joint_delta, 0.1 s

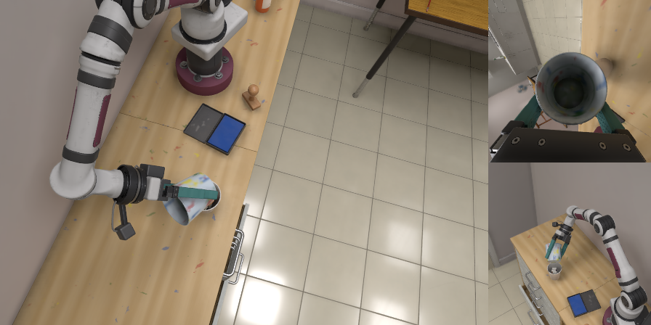R joints 75 50 77 -107 -102 11, 257 -342 155, 53 54 -65, -72 -12 -68, 73. Camera 399 -473 796, -15 35 -92, 81 58 9

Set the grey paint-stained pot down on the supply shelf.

R498477508432586424496
